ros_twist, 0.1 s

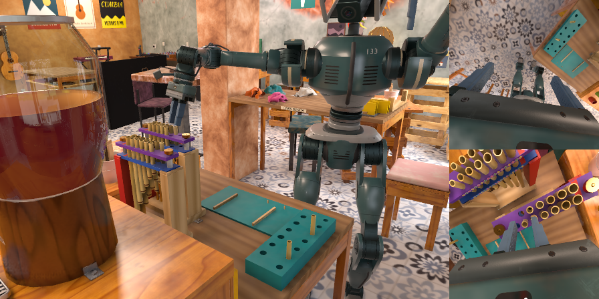R 459 -541 336, 25 -18 -95, -60 -80 0, 28. L 492 162 612, 0 0 -100, 0 -100 0, 110. Base. Camera 1423 -69 615, -90 -28 -34, -29 96 -2

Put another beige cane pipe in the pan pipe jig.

right_twist: {linear: {x: 0.045, y: 0.099, z: 0.070}, angular: {x: 0.00, y: -0.01, z: 0.26}}
right_gripper: {position: 0.028}
left_twist: {linear: {x: 0.000, y: 0.000, z: 0.000}, angular: {x: 0.00, y: 0.00, z: 0.00}}
left_gripper: {position: 0.110}
cmd_vel: {linear: {x: 0.000, y: 0.000}, angular: {z: 0.00}}
